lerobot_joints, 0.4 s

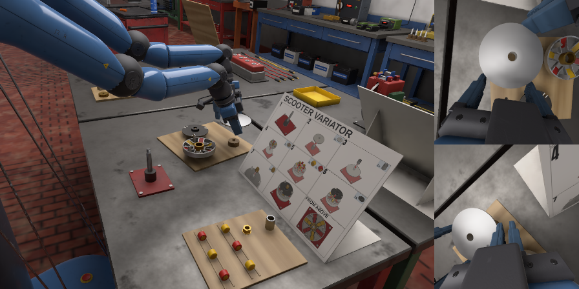R joints -32 45 40 -9 -61 49, 678 129 111, 42 11 -90, -20 -96 -21, 12. L joints 11 44 44 19 -88 -91, 682 256 112, 7 -32 -94, -98 -19 -1, 80. Torso joints 739. Base. Camera 355 -810 599, 23 84 -49, 97 -24 4
{"right_j1.pos": -32.5, "right_j2.pos": 45.2, "right_j3.pos": 40.4, "right_j4.pos": -8.9, "right_j5.pos": -61.3, "right_j6.pos": 49.1, "right_grip.pos": 13, "left_j1.pos": 10.9, "left_j2.pos": 44.3, "left_j3.pos": 44.1, "left_j4.pos": 19.4, "left_j5.pos": -88.0, "left_j6.pos": -90.5, "left_grip.pos": 85, "t1.pos": 738.9, "forward.pos": 0.0, "left.pos": 0.0, "turn_left.pos": 0.0}

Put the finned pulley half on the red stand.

{"right_j1.pos": -32.7, "right_j2.pos": 45.7, "right_j3.pos": 38.7, "right_j4.pos": -8.5, "right_j5.pos": -59.4, "right_j6.pos": 49.2, "right_grip.pos": 15, "left_j1.pos": 10.6, "left_j2.pos": 44.5, "left_j3.pos": 42.6, "left_j4.pos": 20.2, "left_j5.pos": -87.1, "left_j6.pos": -91.2, "left_grip.pos": 82, "t1.pos": 784.9, "forward.pos": 0.1, "left.pos": 0.1, "turn_left.pos": 0.0}
